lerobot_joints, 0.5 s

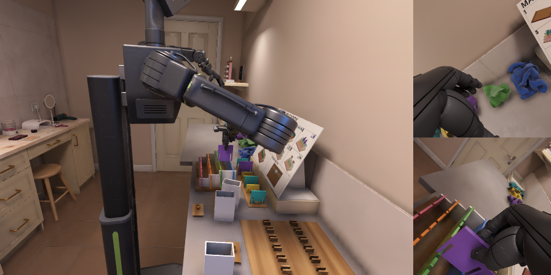R joints 65 30 -94 119 53 -43 13, 357 68 174, 3 11 -99, 15 98 12, 0, tips 12 33 104, 19 45 105, 4 45 105, -9 35 47, -18 35 43. L joints 41 118 -35 126 99 -50 22, 388 417 417, 0 0 -100, -100 0 0, 81, tips 13 10 103, 18 -89 104, 3 -89 105, -11 -90 102, -24 -88 86. Torso joints 933. Base. Camera 56 -761 497, 23 93 -30, 97 -23 4
{"right_j1.pos": 65.2, "right_j2.pos": 30.4, "right_j3.pos": -94.4, "right_j4.pos": 118.6, "right_j5.pos": 53.4, "right_j6.pos": -42.8, "right_j7.pos": 12.7, "right_grip.pos": 0, "right_thumb_x.pos": 12.3, "right_thumb_y.pos": 33.2, "right_thumb_z.pos": 103.7, "right_index_x.pos": 18.6, "right_index_y.pos": 44.7, "right_index_z.pos": 105.3, "right_middle_x.pos": 4.3, "right_middle_y.pos": 44.5, "right_middle_z.pos": 105.0, "right_ring_x.pos": -8.8, "right_ring_y.pos": 35.5, "right_ring_z.pos": 47.2, "right_little_x.pos": -18.3, "right_little_y.pos": 34.6, "right_little_z.pos": 42.8, "left_j1.pos": 40.9, "left_j2.pos": 118.4, "left_j3.pos": -34.9, "left_j4.pos": 125.7, "left_j5.pos": 99.3, "left_j6.pos": -50.2, "left_j7.pos": 22.5, "left_grip.pos": 100, "left_thumb_x.pos": 12.6, "left_thumb_y.pos": 10.3, "left_thumb_z.pos": 103.3, "left_index_x.pos": 17.8, "left_index_y.pos": -89.0, "left_index_z.pos": 104.3, "left_middle_x.pos": 3.3, "left_middle_y.pos": -89.5, "left_middle_z.pos": 105.3, "left_ring_x.pos": -10.6, "left_ring_y.pos": -90.1, "left_ring_z.pos": 102.1, "left_little_x.pos": -23.7, "left_little_y.pos": -87.9, "left_little_z.pos": 85.8, "t1.pos": 932.8, "forward.pos": 0.0, "left.pos": 0.0, "turn_left.pos": 0.0}

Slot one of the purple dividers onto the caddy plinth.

{"right_j1.pos": 63.5, "right_j2.pos": 30.2, "right_j3.pos": -95.1, "right_j4.pos": 117.0, "right_j5.pos": 52.1, "right_j6.pos": -41.3, "right_j7.pos": 11.8, "right_grip.pos": 0, "right_thumb_x.pos": 16.3, "right_thumb_y.pos": 63.2, "right_thumb_z.pos": 87.7, "right_index_x.pos": 16.0, "right_index_y.pos": 27.7, "right_index_z.pos": 96.4, "right_middle_x.pos": 4.2, "right_middle_y.pos": 29.1, "right_middle_z.pos": 95.8, "right_ring_x.pos": -9.0, "right_ring_y.pos": 35.6, "right_ring_z.pos": 47.1, "right_little_x.pos": -17.9, "right_little_y.pos": 34.7, "right_little_z.pos": 42.6, "left_j1.pos": 40.9, "left_j2.pos": 118.4, "left_j3.pos": -34.9, "left_j4.pos": 125.7, "left_j5.pos": 99.3, "left_j6.pos": -50.2, "left_j7.pos": 22.5, "left_grip.pos": 100, "left_thumb_x.pos": 12.6, "left_thumb_y.pos": 10.3, "left_thumb_z.pos": 103.3, "left_index_x.pos": 17.8, "left_index_y.pos": -89.0, "left_index_z.pos": 104.3, "left_middle_x.pos": 3.3, "left_middle_y.pos": -89.5, "left_middle_z.pos": 105.3, "left_ring_x.pos": -10.6, "left_ring_y.pos": -90.1, "left_ring_z.pos": 102.1, "left_little_x.pos": -23.7, "left_little_y.pos": -87.8, "left_little_z.pos": 85.8, "t1.pos": 932.8, "forward.pos": 0.0, "left.pos": 0.0, "turn_left.pos": 0.0}
